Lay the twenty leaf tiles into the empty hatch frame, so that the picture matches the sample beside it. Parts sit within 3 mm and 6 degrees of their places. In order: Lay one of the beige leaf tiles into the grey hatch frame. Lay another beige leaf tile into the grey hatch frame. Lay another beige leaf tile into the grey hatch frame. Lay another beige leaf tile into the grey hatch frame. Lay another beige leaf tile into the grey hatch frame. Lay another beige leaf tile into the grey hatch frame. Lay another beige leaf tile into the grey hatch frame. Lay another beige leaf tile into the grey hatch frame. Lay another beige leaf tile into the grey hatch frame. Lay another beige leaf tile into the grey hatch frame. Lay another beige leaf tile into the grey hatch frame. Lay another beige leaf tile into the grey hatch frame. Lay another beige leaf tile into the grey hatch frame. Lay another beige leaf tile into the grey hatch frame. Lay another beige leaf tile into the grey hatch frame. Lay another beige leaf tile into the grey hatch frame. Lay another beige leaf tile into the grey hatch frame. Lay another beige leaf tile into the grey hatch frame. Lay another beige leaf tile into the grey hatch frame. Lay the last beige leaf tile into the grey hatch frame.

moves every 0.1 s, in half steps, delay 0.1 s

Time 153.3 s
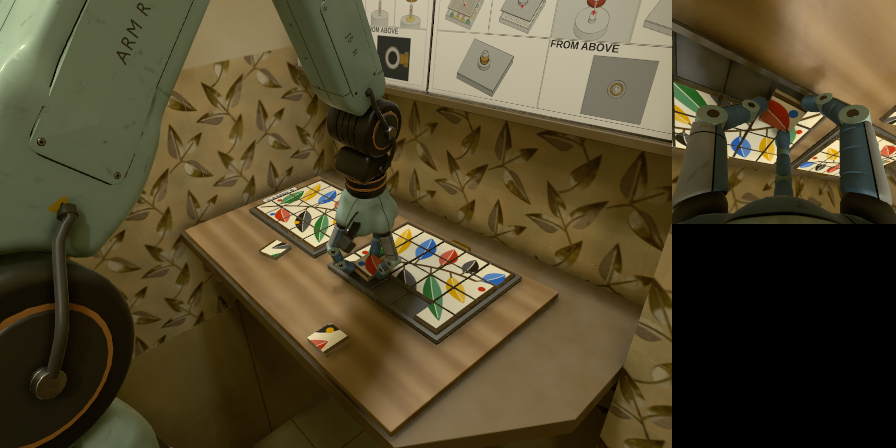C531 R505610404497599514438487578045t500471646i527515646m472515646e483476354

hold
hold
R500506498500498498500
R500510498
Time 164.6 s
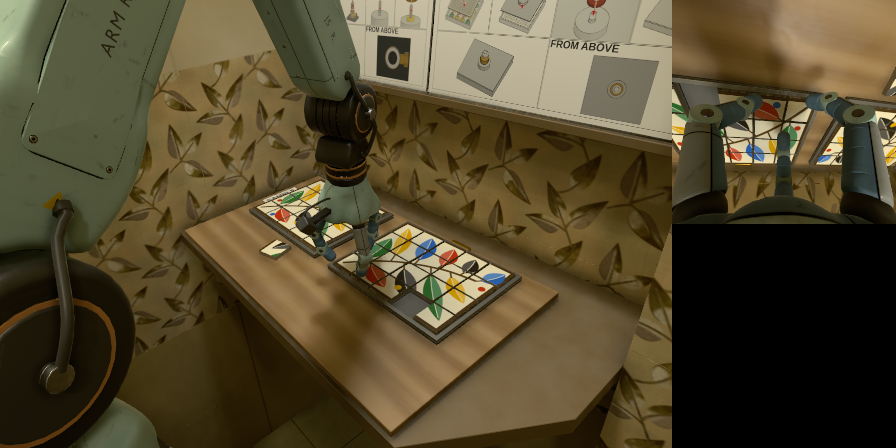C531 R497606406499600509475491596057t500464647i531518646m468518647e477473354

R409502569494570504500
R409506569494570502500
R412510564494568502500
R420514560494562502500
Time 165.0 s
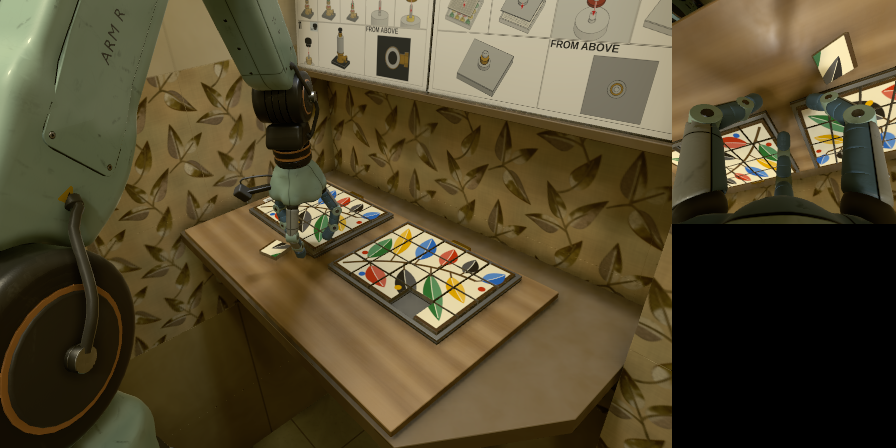C531 R474606422500600503533497594057t500464647i531518646m468518647e465479365

R439518546496548502500
R462522529498530502500
R481520513500516502500
R494514504
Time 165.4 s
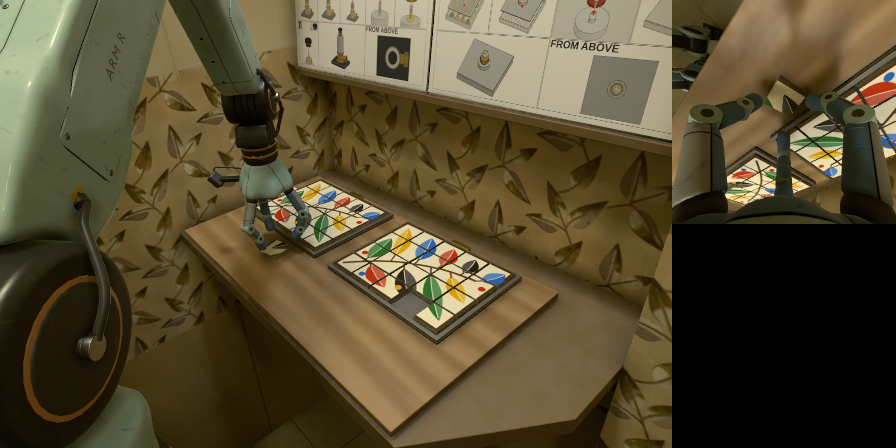C531 R462610431500600500560500580057t500464647i531518646m468518647e461484371

R498510500
hold
R500502500
hold
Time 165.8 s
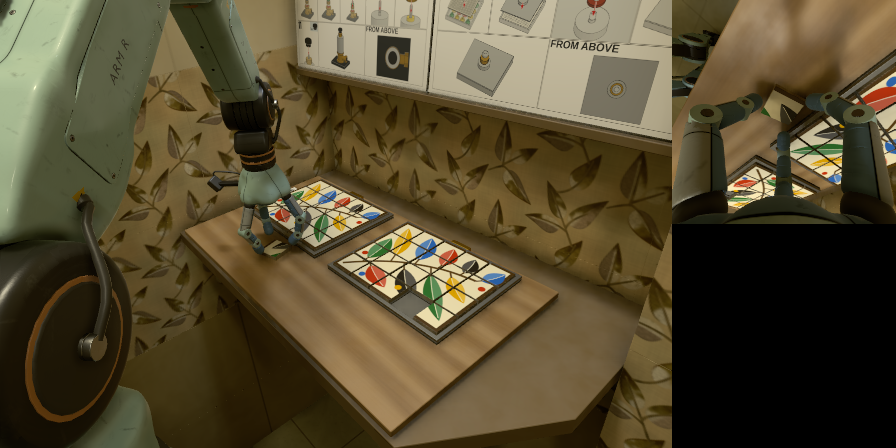C531 R462612431499600500562500579057t500464647i531518646m468518647e460486372

hold
hold
R500508500
R500516498
R502518500
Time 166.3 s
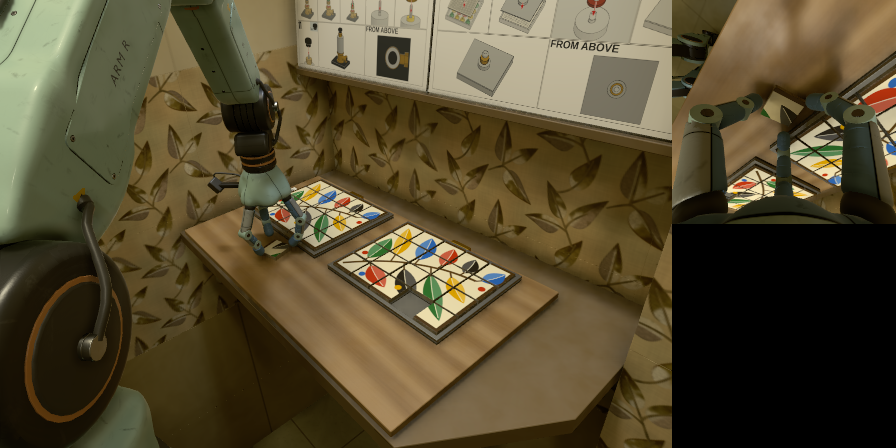C531 R462613431499600500562500579057t500464647i531518646m468518647e460486373

R502516500
R500512500
R500508500
hold
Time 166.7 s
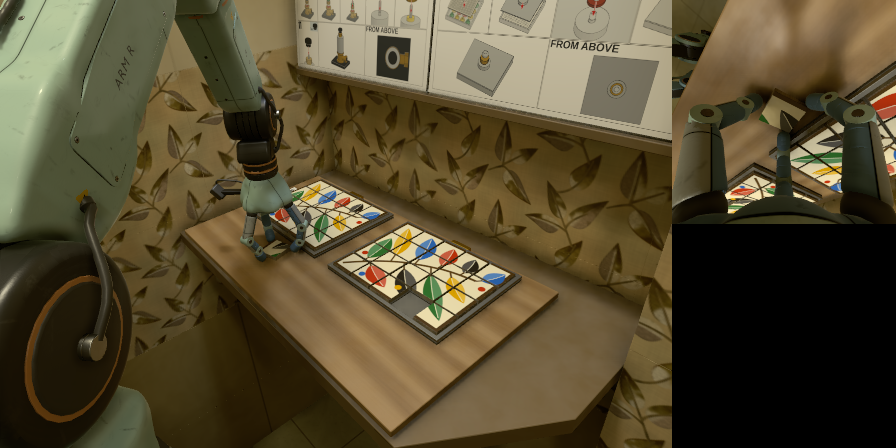C531 R462616431499600500562500579057t500464647i531518646m468518646e461488374

hold
Rt500511500i490494500m510495500
Rt500505499i494497499m506497499
Rt500510497i487493496m514493496
Rt500511495i485491493m518490493
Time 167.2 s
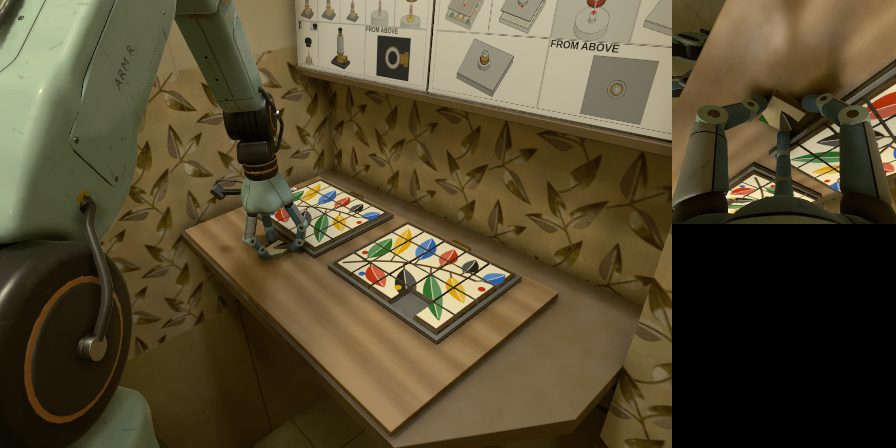C531 R462616431500600500562500579049t500470646i527516647m470517647e461488374

R498498500t500510496i486492494
R498488500
R504478496500496500500m516492495
R511474489500492500500i486494495
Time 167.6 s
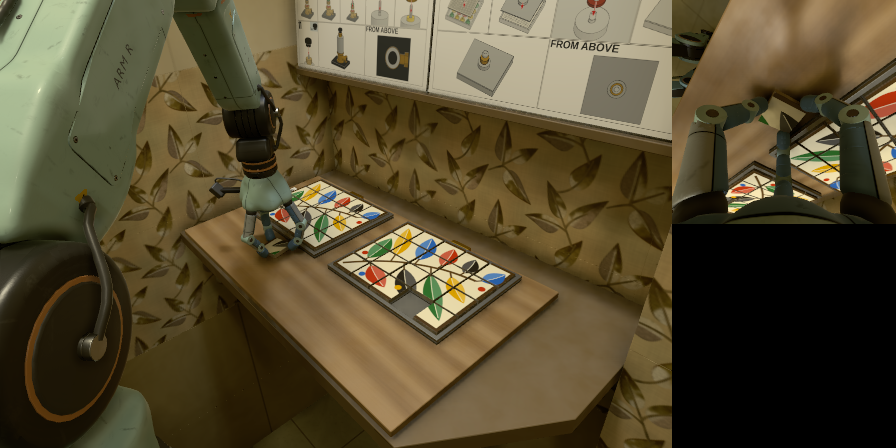C531 R462615431500600500561500579045t500471645i527514646m471515646e461488374

R530474476500482500500
R553474460500466498500
R568476445500454498500
R580478434500448496500
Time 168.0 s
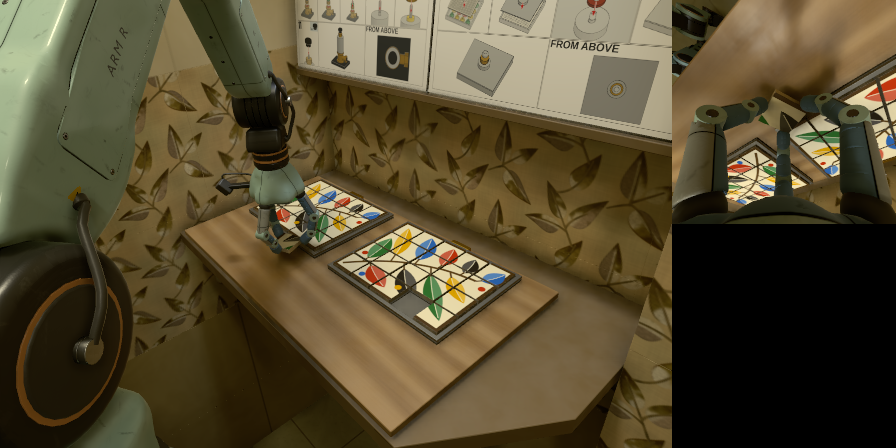C531 R471609424500600500545499590045t500471645i527514646m471515646e464482368

R585482430498444496500
R585484432498442496500
R585490432498444496500
R585494432498444496500
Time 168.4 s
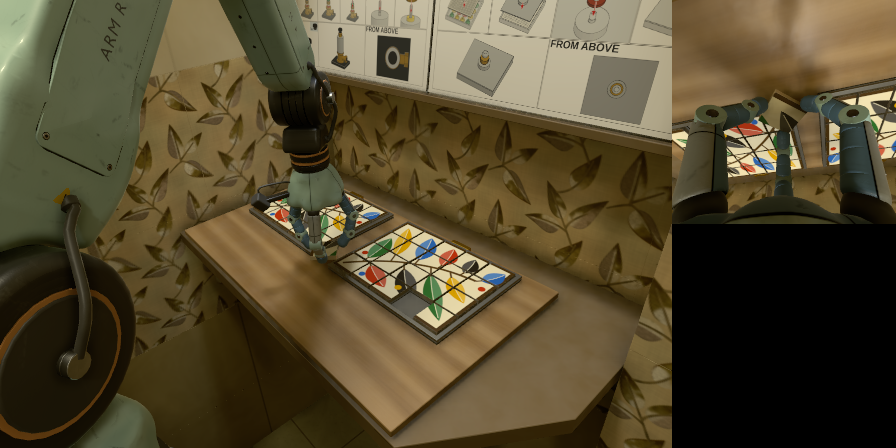C531 R492605407503600501498499600045t500471645i527514646m471515646e473474357

R585498432496442496500
R585504432496442494500
R582510434498446494500
R574514439498450496500
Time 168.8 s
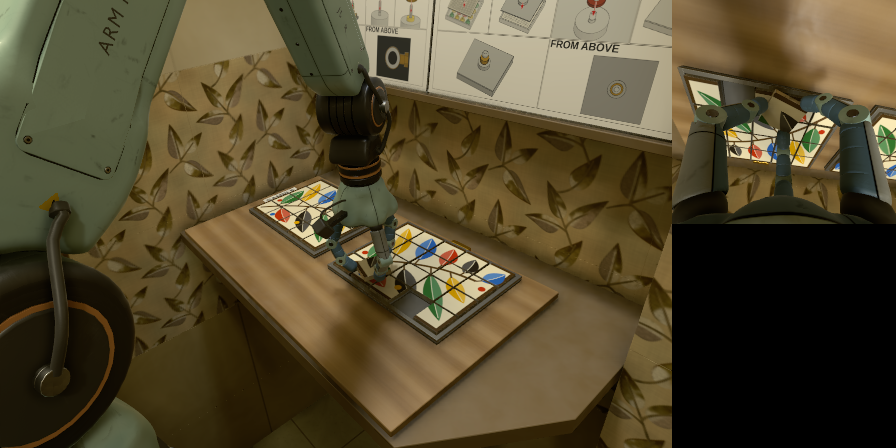C531 R508606394505600501461501592045t500471645i527514646m471515646e479472351

R559516452496460496500
R538518471498474496500
R519518487500488498500i485495495
R506514496
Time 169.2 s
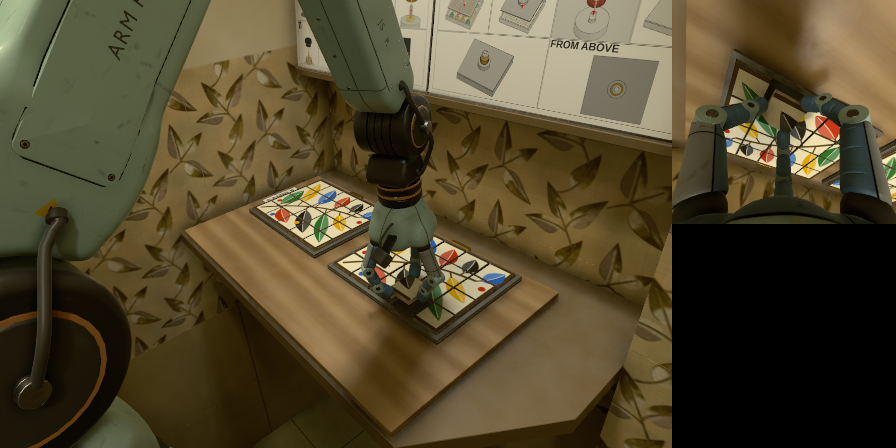C531 R520609385506600502439503579045t500471645i527514646m471515646e486473348

R500508500
R500504500498500498500
R500502500
R500502500500500500500
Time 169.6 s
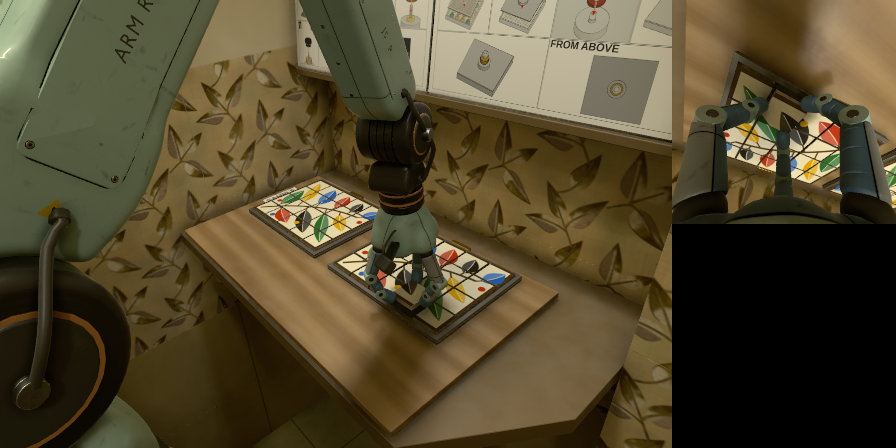C531 R520611385507600501439504579045t500471645i526515646m471515646e487474349

R500500500
hold
hold
R498504500500496498500
R498506500498494494500
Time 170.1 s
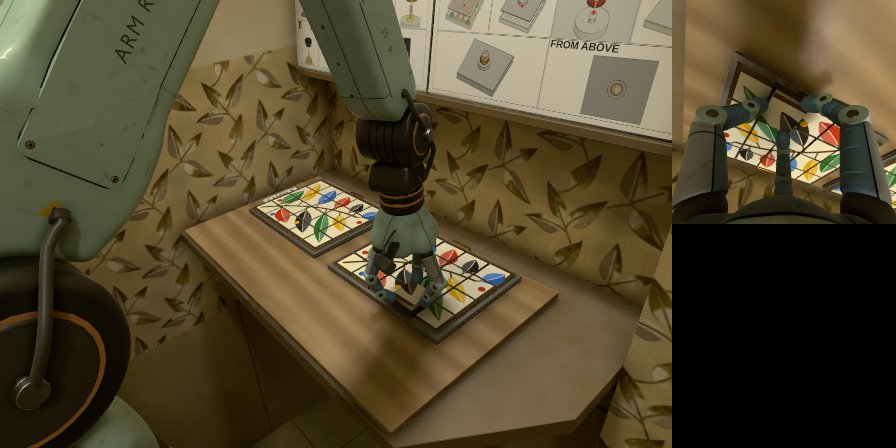C531 R520611385507600501438504579045t500471645i526515646m471515646e487475349

R498506500
R498506500498498498500
R500506500
hold
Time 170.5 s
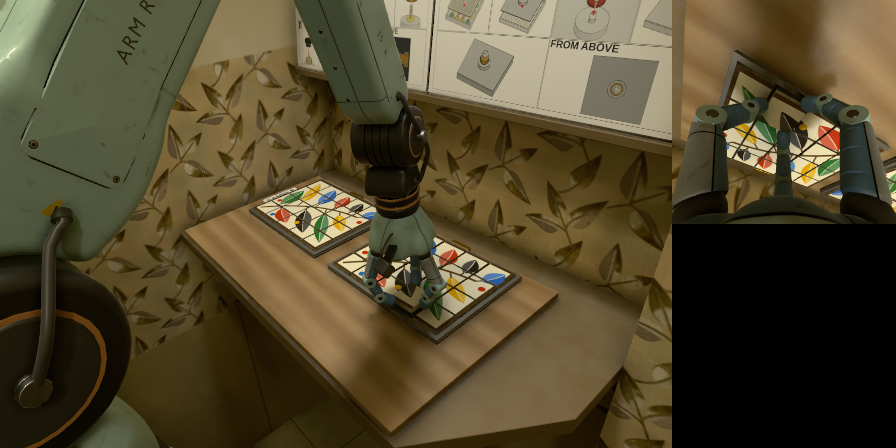C531 R520612385509600500436506577045t500471645i526515646m471515646e487475350

hold
hold
Rt500504499i492497498m509496497
Rt500499500i499500500m501500500
Rt500498500i502501500m498501500
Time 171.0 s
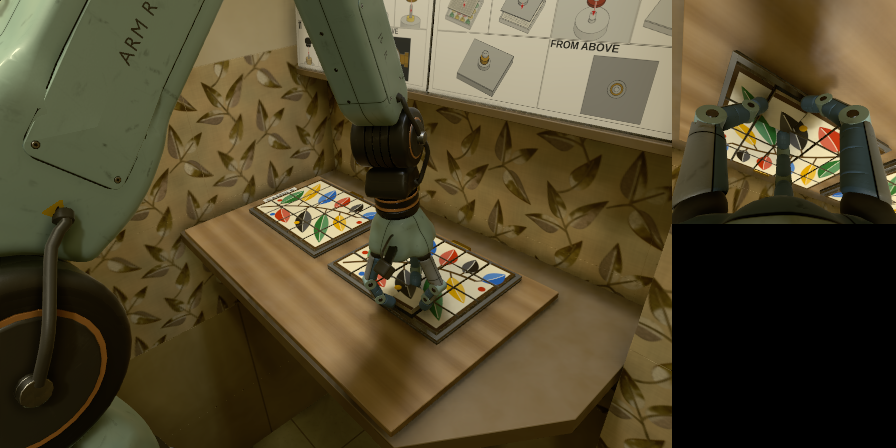C531 R520613385509600500436506577046t500471645i527515646m471516646e487475351

Rt500497500i503502500m497502500
Rm498501500
Rt500497500m500501500
R500496500t500497501i502501500
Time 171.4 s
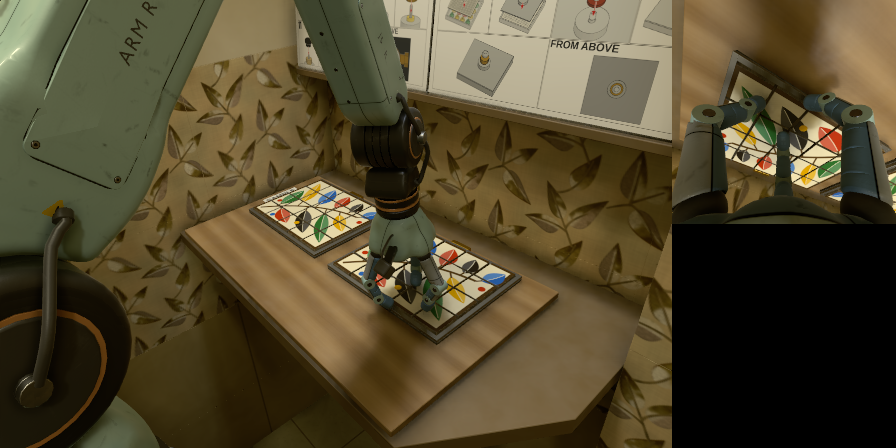C531 R520613385509600500436506577053t500467645i530517646m468517646e487475351

R500490500t500497501
R498480500
R492470503
R483456509500498502500t500499500
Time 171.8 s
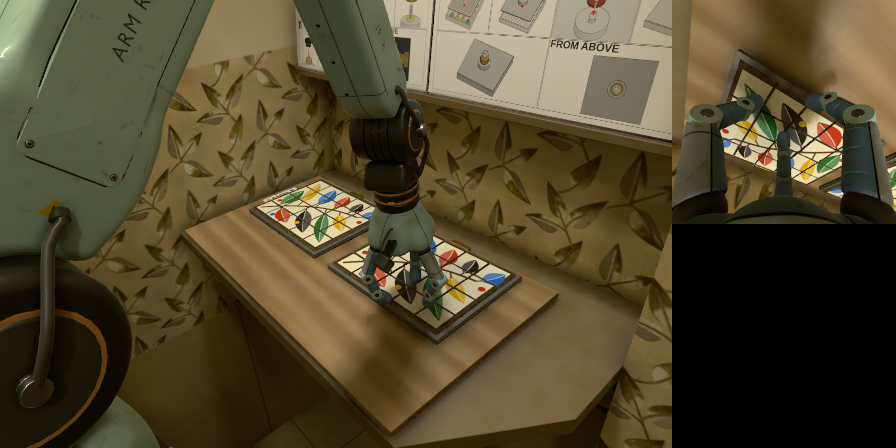C531 R519610385509600500436506577056t500465646i531518646m469518646e486474349

R469440516500498506500
R460430523501500508500
R452432526501500508500m500501500
R452440526501500508500
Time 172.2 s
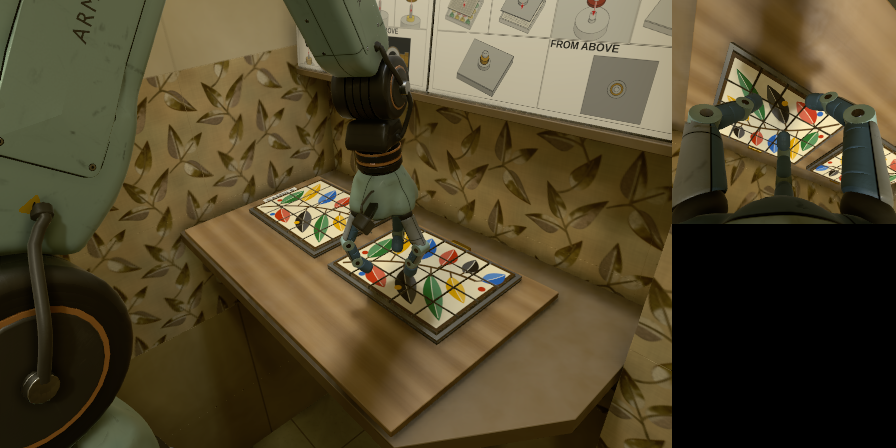C531 R510594390505600500436503576056t500464646i531518646m469518646e477465342

R458452523501500508500
R467464518499500508500
R479476512
R488488507
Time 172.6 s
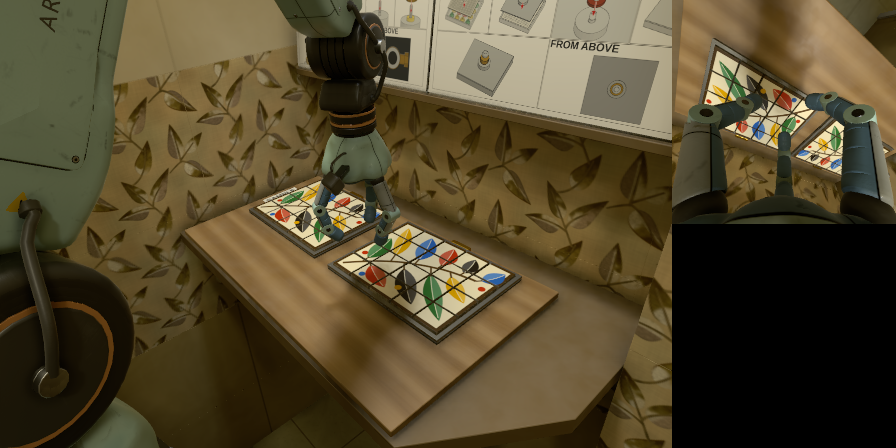C531 R503586394500600500435500576056t500464646i531518646m469518646e473462340

R496494502
hold
hold
hold
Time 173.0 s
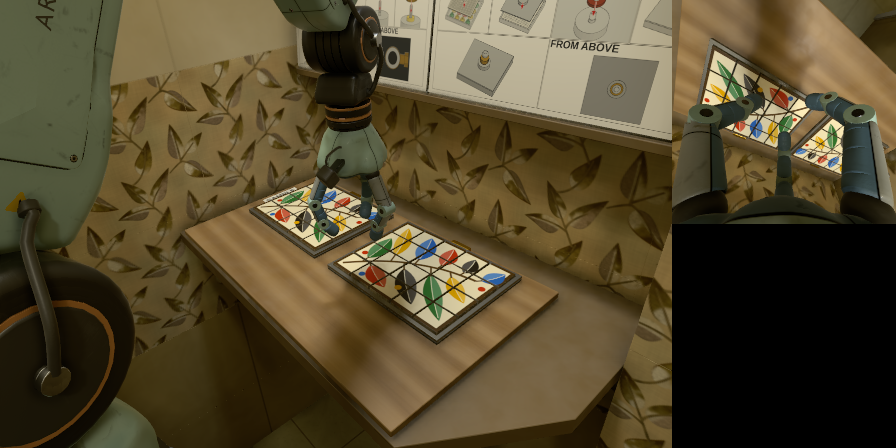C531 R502585394500600500435500576056t500464646i531518646m469518646e472462339

hold
hold
hold
hold
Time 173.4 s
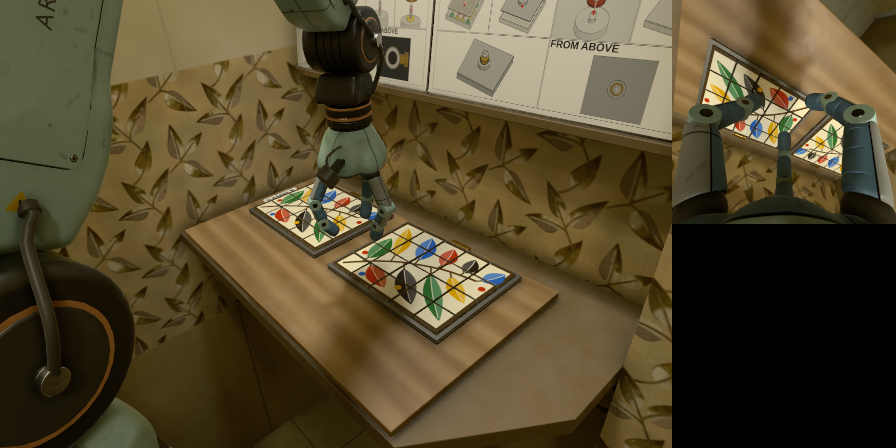C531 R502585394500600500435500576056t500464646i531518646m469518646e472462339

hold
hold
hold
hold
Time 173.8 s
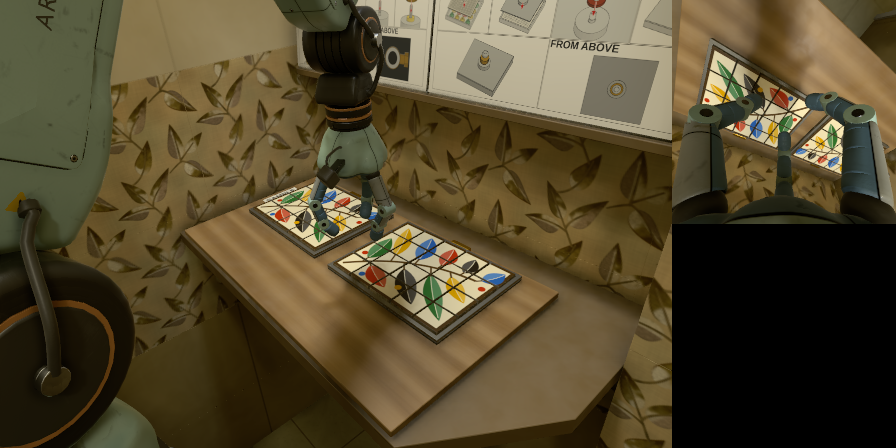C531 R502585394500600500435500576056t500464646i531518646m469518646e472462339

done
